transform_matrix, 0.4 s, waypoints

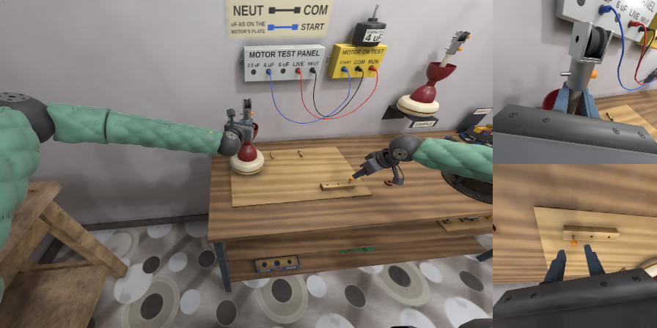R 645 -535 112, 37 14 -92, -34 94 1, 36. L 861 -89 266, 90 -42 -9, -42 -91 0, 20. Base. Head -6 41. Camera 145 -14 665, 74 -7 -67, -10 -99 0
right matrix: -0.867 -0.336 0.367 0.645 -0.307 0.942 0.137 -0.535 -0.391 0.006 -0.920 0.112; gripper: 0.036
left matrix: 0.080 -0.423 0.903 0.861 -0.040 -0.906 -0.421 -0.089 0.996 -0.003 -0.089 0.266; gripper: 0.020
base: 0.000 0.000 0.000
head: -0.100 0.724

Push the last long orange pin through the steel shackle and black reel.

right matrix: -0.868 -0.338 0.365 0.665 -0.312 0.941 0.130 -0.529 -0.387 -0.001 -0.922 0.069
left matrix: 0.079 -0.423 0.903 0.861 -0.040 -0.906 -0.421 -0.089 0.996 -0.003 -0.089 0.266; gripper: 0.011
head: -0.101 0.724
